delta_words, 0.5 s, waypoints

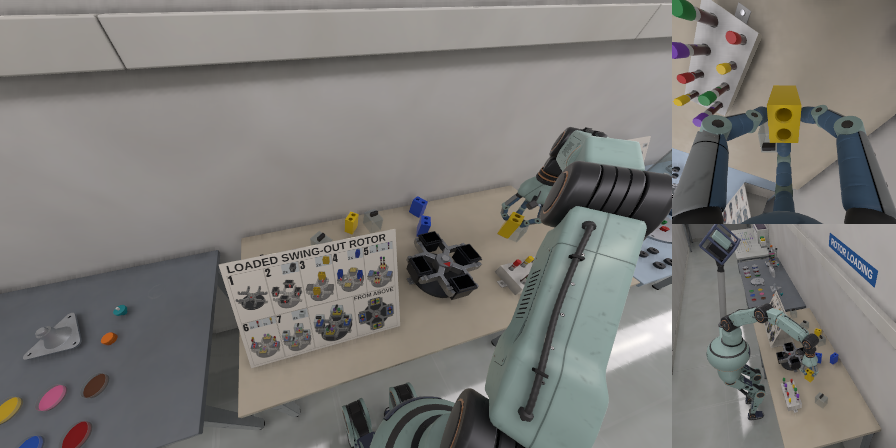R 591 519 518, 1 100 0, -29 0 96, 37, tips 0 -26 147, 23 14 147, -23 13 147. Base. Camera 683, 0 73 69, 100 0 0

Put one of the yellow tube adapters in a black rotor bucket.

R left 198 up 33 near 21 cw 24 close 15t500508498i492493496m508495497
